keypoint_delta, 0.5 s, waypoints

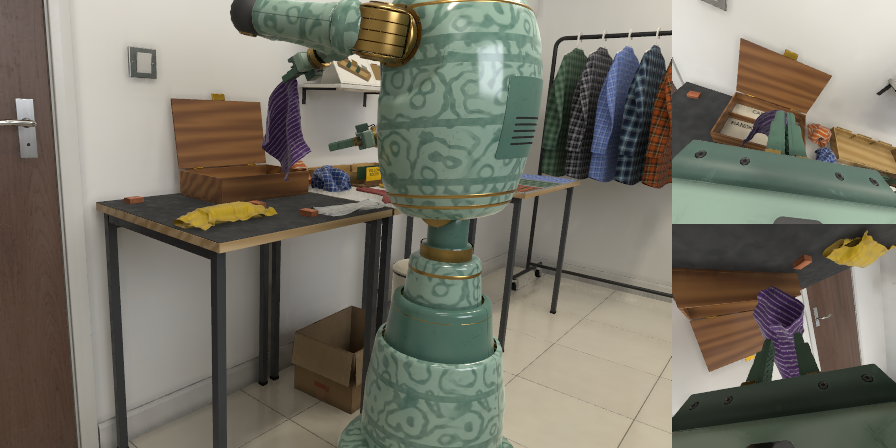R -4 117 1553, -96 27 2, -2 0 -100, 28. L -143 -73 1571, -67 42 61, 63 -12 77, 2. Base. Camera 1094, 1 22 98, 100 -4 0

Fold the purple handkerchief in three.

R491500512495499475505499476 L485501486537498527524499528 B500500500
